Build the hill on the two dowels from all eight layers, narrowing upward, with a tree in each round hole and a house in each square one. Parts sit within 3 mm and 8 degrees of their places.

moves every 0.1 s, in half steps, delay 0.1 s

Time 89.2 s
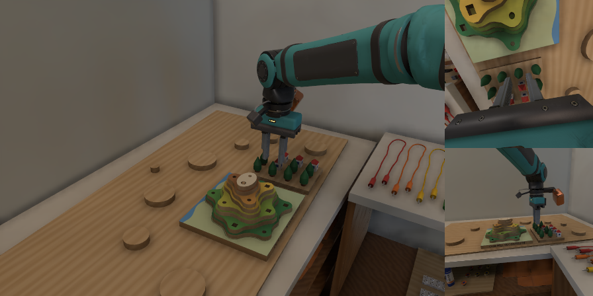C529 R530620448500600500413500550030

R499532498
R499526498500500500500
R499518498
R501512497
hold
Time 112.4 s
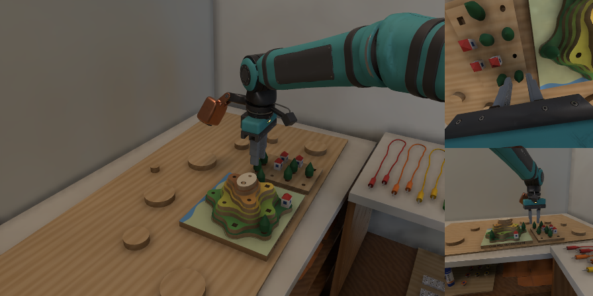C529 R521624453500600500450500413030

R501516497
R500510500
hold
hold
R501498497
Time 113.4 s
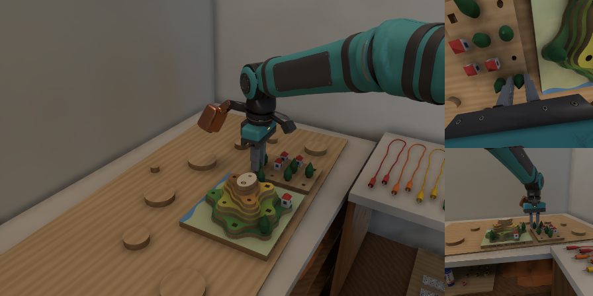C529 R521627453500600500450500413022

hold
R499496498500500500496
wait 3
R501490497
R501480497
R500460496
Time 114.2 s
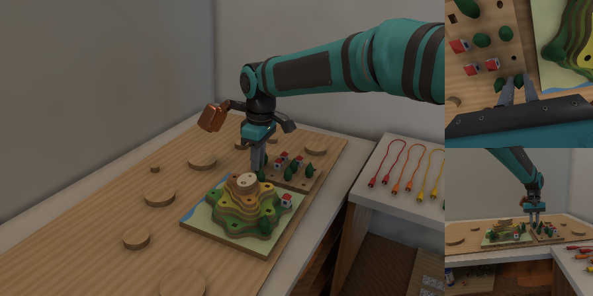C529 R521626453500600500450500413020

R496442493
R486422483
R472412468
R453416446
R437430428
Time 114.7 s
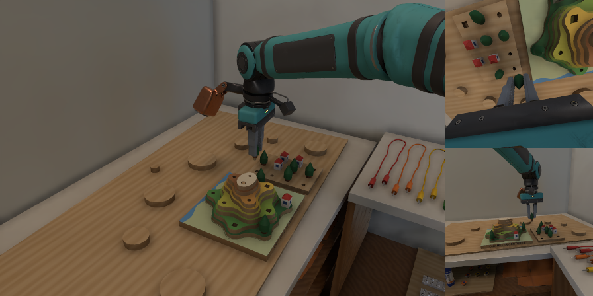C529 R518613449500600500450500413020

R421456407
R410482397
R410510397
R420532410
R441548430
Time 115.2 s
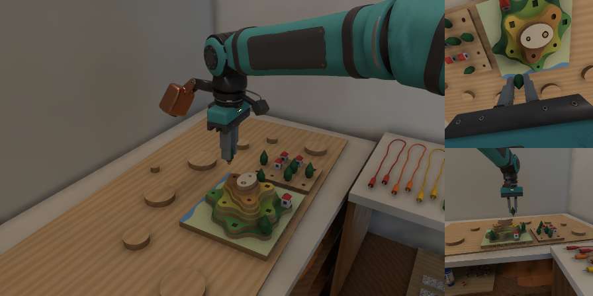C529 R500607429500600500450500413020

R458552451
R477544469
R489530485
hold
R499504498
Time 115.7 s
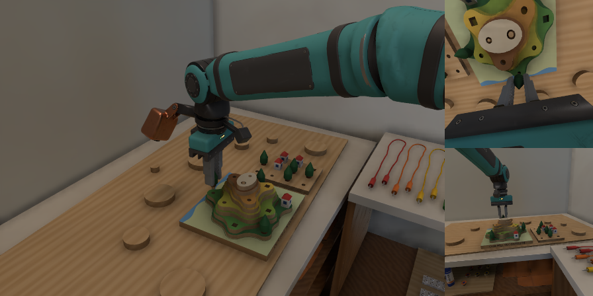C529 R493617421500600500450500413020

hold
hold
R503502498
R503508498500498500500
R503512498
R502512499
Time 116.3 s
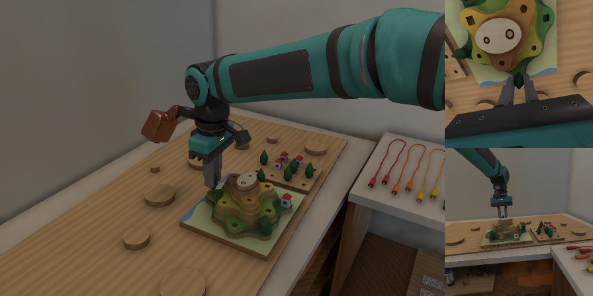C529 R493618421500600500450500413020

R502512499
R502510499
R501508497
R499504498
hold
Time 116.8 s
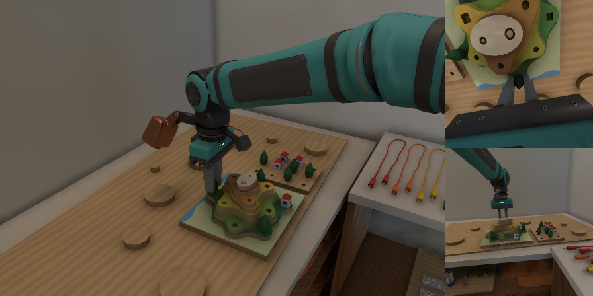C529 R493621421500600500451500413020

hold
R502498499
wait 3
R502496499500500500510
hold
hold
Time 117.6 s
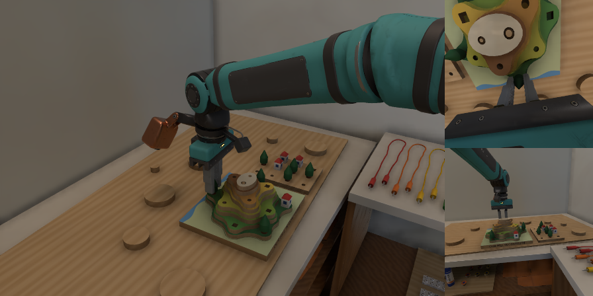C529 R493621421500600500451500413030

hold
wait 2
R502486499
R502472499
R503448501503502501500
R507436505503508501500
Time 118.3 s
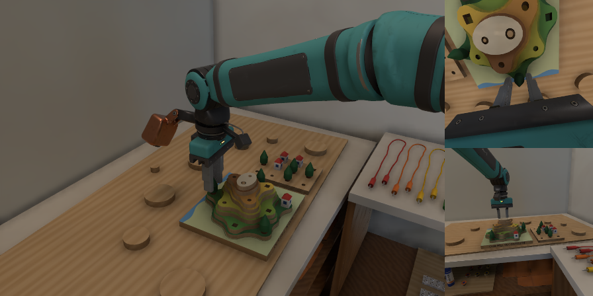C529 R493617421500600500451500413030

R522446515500522500500
R539468531500542500500
R563494552498566501500
R585508569500588500500
R602516583500608500500
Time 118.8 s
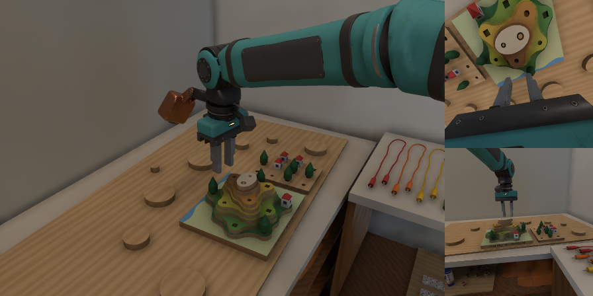C529 R502611429499600500423499436030

R612520591501618498500
R616520595501624498500
R615520594501620498500
R603518582500608500500
R585518569500588498500
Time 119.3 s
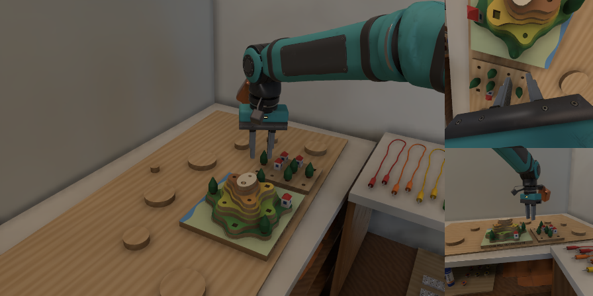C529 R526616449499600499402499520030

R561512547502564498500
R539508531501540497500
R519502513502520499500
hold
hold
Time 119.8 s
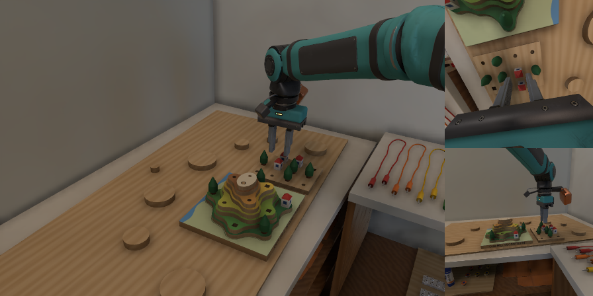C529 R535618456500600500413500550030

hold
R499506498
R499516498
R499528498
R501534497
R501532497
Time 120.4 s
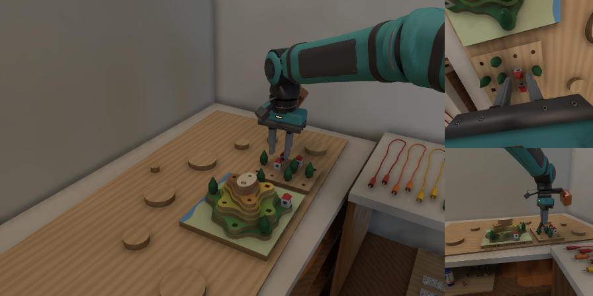C529 R535622456500600500413500550030

R501526497
R499518498
R499512498
hold
hold
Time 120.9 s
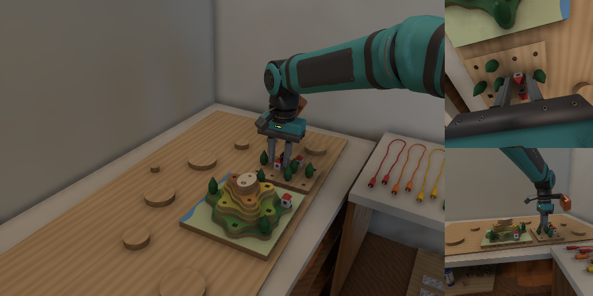C529 R535627456500600500413500550030

hold
R502496499500500500496
hold
hold
R499498498500500500496
hold
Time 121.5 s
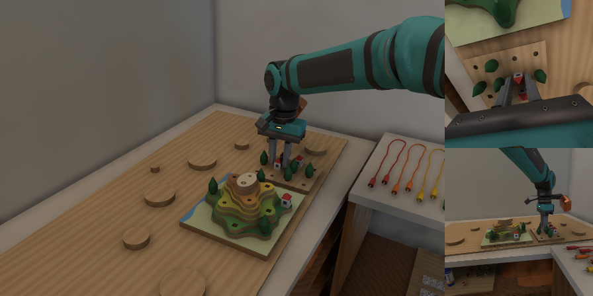C529 R535627456500600500413500550022

R499498498500500500496
hold
R501496497500500500496
hold
hold
R499498498
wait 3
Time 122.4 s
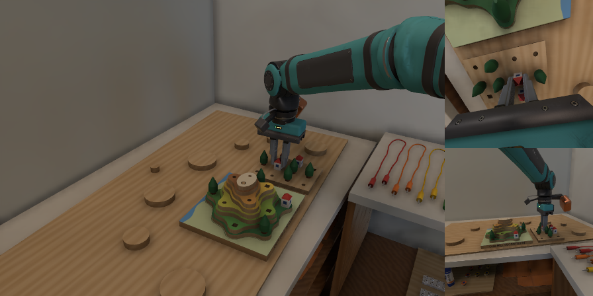C529 R535627456500600500413500550018

R501488497
R501478497
R500458496
R497438490
R488414475
R479394455
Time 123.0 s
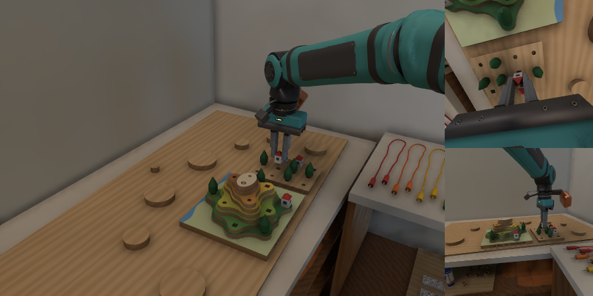C529 R535620456500600500413500550018

R465388428
R452394405
R441412382
R435432367500500500500
R432458357
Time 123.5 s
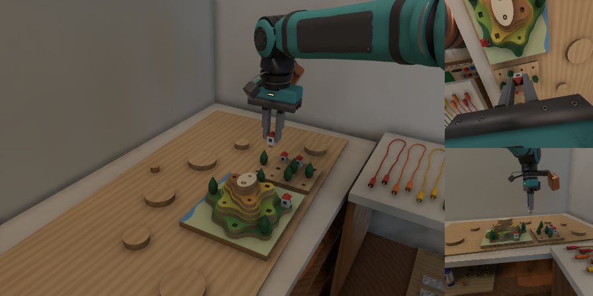C529 R524597434500600500413500550018

R430476358
R430496358
R433512363
R441530377
R450548395
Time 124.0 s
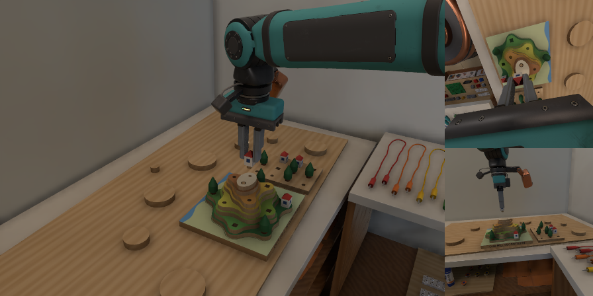C529 R511595407500600501413500550018

R464568424
R475580448
R487580473
R495570487
R500550496
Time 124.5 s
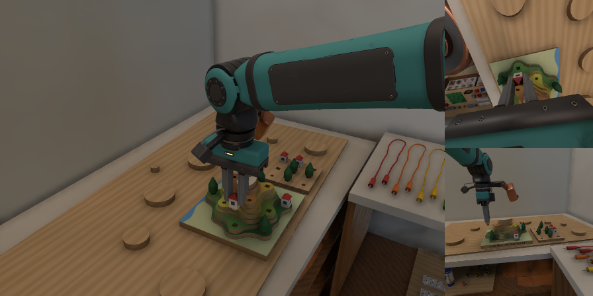C529 R504612393500600500413500550018

R502532499
hold
R502504499
hold
hold
R502504499
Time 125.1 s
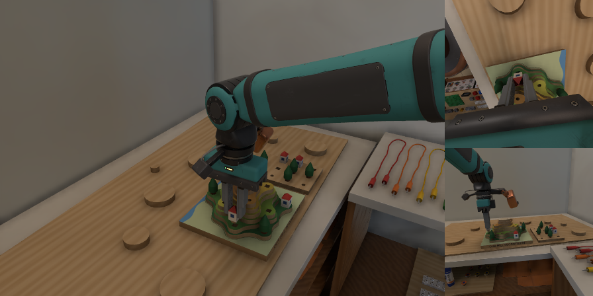C529 R504617393500600500413500550018

R503510498
R503512498
R502510499
R500510500
R500512500
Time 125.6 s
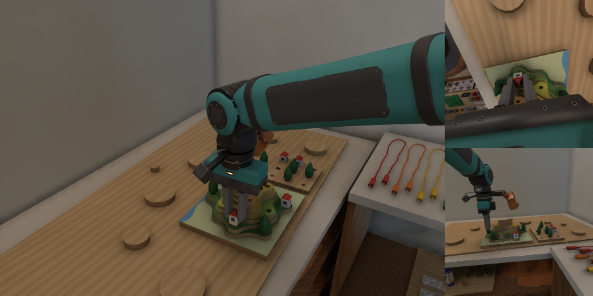C529 R504619393500600500413500550018

R502510499
hold
R502500499
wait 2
R501498497500498500512
hold
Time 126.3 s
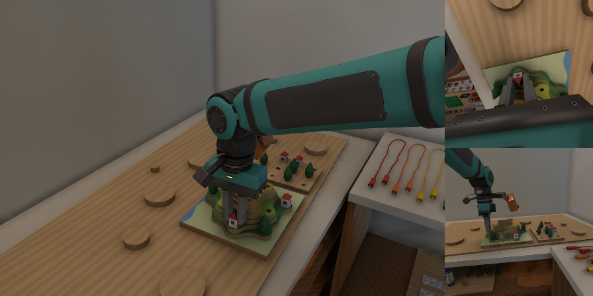C529 R504621393500600500413500550018

hold
R502498499
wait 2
R502486499
R502472499
R503448501500502500500
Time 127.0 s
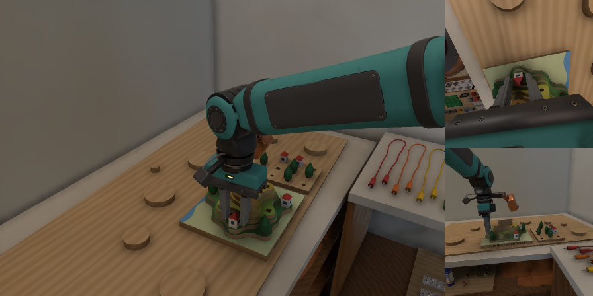C529 R504620393500600500413500549030

R503430505500504500500
R511426519500514500500
R520436539500524500500
R535460566500542500500
R545478590500556500500
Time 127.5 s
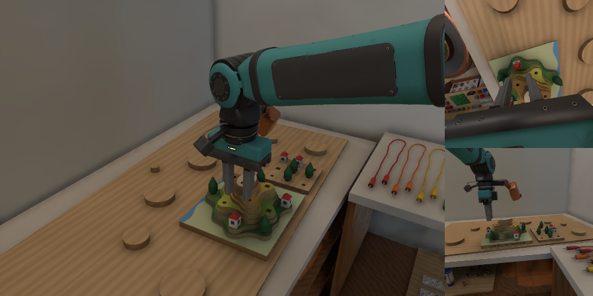C529 R506607397500600500418500557030

R557492612500572500500
R566496626500580500500
R570500633501586498500
R572504637501588498500
R570512637501588498500
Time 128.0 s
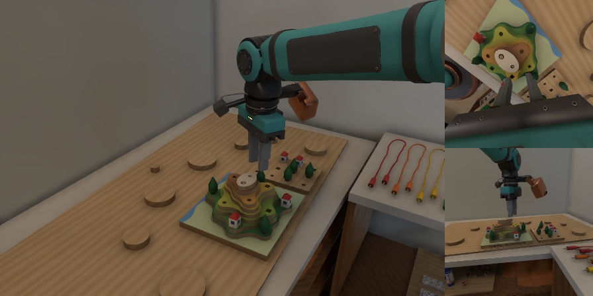C529 R521606426500600500468500595030

R570522637500586500500
R568534633500584500500
R567544628502582498500
R558546612502572498500
R547540592502560498500
